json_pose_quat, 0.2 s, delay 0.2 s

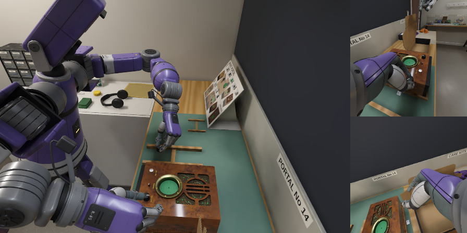R 420 -390 1255, 35 62 -71, 87 -50 0, 17, tips 15 24 125, 15 69 126, 6 44 74, -10 40 66. L 398 -68 1098, -40 -29 -87, -58 81 0, 7, tips 15 -30 124, 16 -61 126, 6 -45 63, -10 -42 56. Base. Camera 483 -619 1641, -5 81 -58, 100 7 2
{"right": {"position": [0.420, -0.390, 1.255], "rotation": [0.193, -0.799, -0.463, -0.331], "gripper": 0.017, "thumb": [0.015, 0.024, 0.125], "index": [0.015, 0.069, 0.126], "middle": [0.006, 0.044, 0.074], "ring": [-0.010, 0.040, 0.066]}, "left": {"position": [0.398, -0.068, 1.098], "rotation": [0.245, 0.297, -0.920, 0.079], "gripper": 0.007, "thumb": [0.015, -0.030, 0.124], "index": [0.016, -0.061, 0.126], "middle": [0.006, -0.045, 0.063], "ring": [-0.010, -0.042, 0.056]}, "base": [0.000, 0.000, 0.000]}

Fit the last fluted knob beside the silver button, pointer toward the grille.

{"right": {"position": [0.420, -0.390, 1.254], "rotation": [0.195, -0.799, -0.463, -0.330]}, "left": {"position": [0.384, -0.163, 1.097], "rotation": [0.258, 0.073, -0.963, 0.022], "gripper": 0.000, "thumb": [0.017, -0.049, 0.119], "index": [0.018, -0.044, 0.120]}}
